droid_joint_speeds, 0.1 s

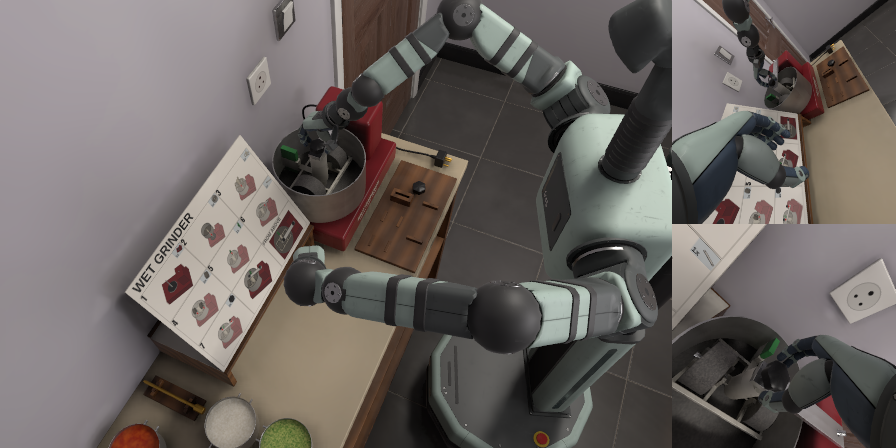R joints 125 22 31 88 47 3 0, 615 -269 1043, -1 0 -100, 88 -47 -1, 46, tips 12 10 104, 20 68 105, 6 68 105, -8 34 55. L joints 133 26 27 80 0 -52 -81, 564 151 1146, 1 0 -100, -17 98 0, 45, tips 12 -11 104, 18 -68 106, 3 -68 105, -10 -69 102. Torso joints 822. Base. Camera 450 640 2085, 8 -55 -83, -100 -9 -4

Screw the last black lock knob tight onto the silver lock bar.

[0.26, 0.13, -0.02, 0.22, -0.03, -0.05, -0.17, 0.43, 0.000, 0.000, 0.000, 0.000, 0.000, 0.000, 0.000, 0.000, 0.000, 0.000, 0.000, 0.000, 0.01, 0.00, 0.00, 0.01, 0.00, 0.01, 0.00, 0.44, 0.000, 0.000, 0.000, 0.000, 0.000, 0.000, 0.000, 0.000, 0.000, 0.000, 0.000, 0.000, 0.000, 0.000, 0.000, 0.00]
